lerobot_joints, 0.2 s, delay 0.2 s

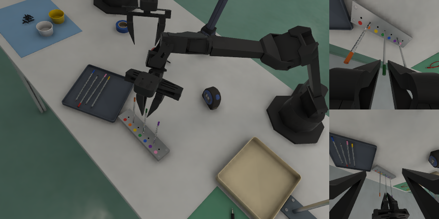R joints 62 3 104 -15 43 27, 311 -78 167, 40 36 -84, -68 74 0, 66. L joints 49 39 51 -28 80 70, 503 97 146, 46 17 -87, -32 95 1, 13. Camera 785 295 713, -48 -25 -84, -63 77 14
{"right_j1.pos": 61.8, "right_j2.pos": 2.6, "right_j3.pos": 104.0, "right_j4.pos": -15.0, "right_j5.pos": 43.2, "right_j6.pos": 27.3, "right_grip.pos": 100, "left_j1.pos": 49.4, "left_j2.pos": 39.1, "left_j3.pos": 51.0, "left_j4.pos": -27.8, "left_j5.pos": 79.8, "left_j6.pos": 70.2, "left_grip.pos": 19}

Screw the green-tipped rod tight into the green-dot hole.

{"right_j1.pos": 61.8, "right_j2.pos": 2.6, "right_j3.pos": 104.0, "right_j4.pos": -15.0, "right_j5.pos": 43.2, "right_j6.pos": 27.3, "right_grip.pos": 100, "left_j1.pos": 44.2, "left_j2.pos": 27.3, "left_j3.pos": 70.6, "left_j4.pos": -13.4, "left_j5.pos": 55.7, "left_j6.pos": 27.3, "left_grip.pos": 0}
